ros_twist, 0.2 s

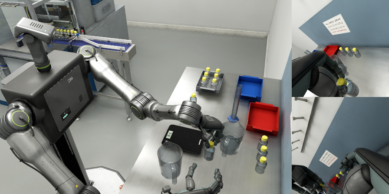R 822 -80 220, 0 100 0, 100 0 0, 69, tips 18 12 148, 25 99 149, 5 99 149, -15 99 145, -33 101 130. L 818 44 242, -1 -1 -100, -62 -79 1, 17, tips 19 -39 148, 25 -73 150, 5 -73 149, -15 -67 145, -33 -69 130. Camera 896 -684 1073, -35 70 -62, 92 39 -8

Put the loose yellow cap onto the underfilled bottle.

right_twist: {linear: {x: 0.001, y: 0.062, z: -0.041}, angular: {x: 0.00, y: 0.00, z: 0.00}}
right_gripper: {position: 0.065}
right_thumb: {thumb_x: -0.001, thumb_y: 0.009, thumb_z: 0.000}
right_index: {index_x: 0.000, index_y: -0.014, index_z: 0.005}
right_middle: {middle_x: 0.000, middle_y: -0.008, middle_z: -0.002}
right_ring: {ring_x: 0.000, ring_y: -0.006, ring_z: 0.000}
right_little: {little_x: 0.000, little_y: 0.000, little_z: 0.000}
left_twist: {linear: {x: 0.020, y: -0.053, z: 0.026}, angular: {x: 0.03, y: -0.01, z: 0.55}}
left_gripper: {position: 0.002}
left_thumb: {thumb_x: -0.005, thumb_y: 0.001, thumb_z: 0.000}
left_index: {index_x: 0.000, index_y: 0.000, index_z: 0.000}
left_middle: {middle_x: 0.000, middle_y: 0.000, middle_z: 0.000}
left_ring: {ring_x: 0.000, ring_y: 0.000, ring_z: 0.000}
left_little: {little_x: 0.000, little_y: 0.000, little_z: 0.000}
